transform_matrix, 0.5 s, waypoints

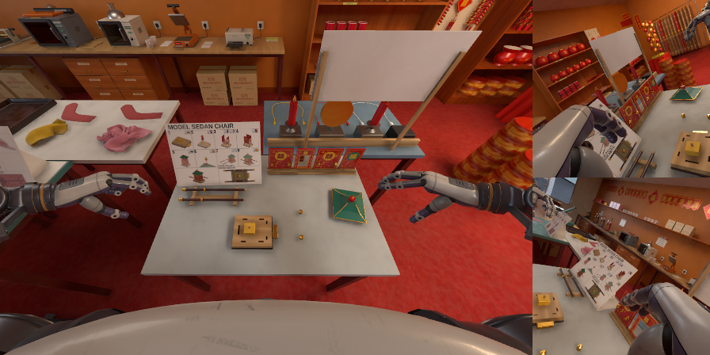R 370 -350 1118, 10 47 -88, 64 64 42, 96, tips 15 -12 123, 21 106 124, 4 106 125, -13 107 122, -28 104 102. L 369 352 1118, 11 -47 -87, -64 64 -42, 68, tips 15 -5 125, 24 -88 126, 6 -88 125, -10 -40 66, -22 -39 59. Base. Head 0 51. Camera 126 1 1525, 63 0 -78, 0 -100 0
right matrix: -0.762 0.640 0.101 0.370 0.603 0.643 0.472 -0.350 0.237 0.421 -0.876 1.118; gripper: 0.096; thumb: 0.015 -0.012 0.123; index: 0.021 0.106 0.124; middle: 0.004 0.106 0.125; ring: -0.013 0.107 0.122; little: -0.028 0.104 0.102
left matrix: -0.762 -0.639 0.105 0.369 -0.604 0.641 -0.474 0.352 0.236 -0.425 -0.874 1.118; gripper: 0.068; thumb: 0.015 -0.005 0.125; index: 0.024 -0.088 0.126; middle: 0.006 -0.088 0.125; ring: -0.010 -0.040 0.066; little: -0.022 -0.039 0.059
base: 0.000 0.000 0.000
head: 0.001 0.895

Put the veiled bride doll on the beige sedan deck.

right matrix: -0.762 0.640 0.101 0.370 0.603 0.643 0.473 -0.351 0.238 0.421 -0.875 1.118
left matrix: -0.762 -0.639 0.105 0.369 -0.604 0.641 -0.474 0.351 0.235 -0.424 -0.874 1.118; thumb: 0.015 -0.004 0.125; little: -0.021 -0.039 0.060
base: 0.000 -0.077 -0.145
